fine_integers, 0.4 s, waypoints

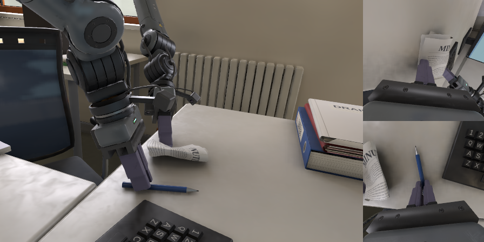R 478 -164 18, 35 4 -94, 12 -99 0, 9. L 482 -2 16, 27 -72 -64, 23 -60 77, 0. Base. Camera 599 -557 291, -14 92 -36, 98 18 7
47762,-16446,1794,-30698,-1809,-5525,907,48220,-153,1637,22333,4123,1908,0,0,0,0

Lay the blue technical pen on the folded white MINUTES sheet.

47923,-15513,5836,-30399,-3251,-5506,627,48185,-127,1535,22369,4137,1900,0,-9,-8,-6
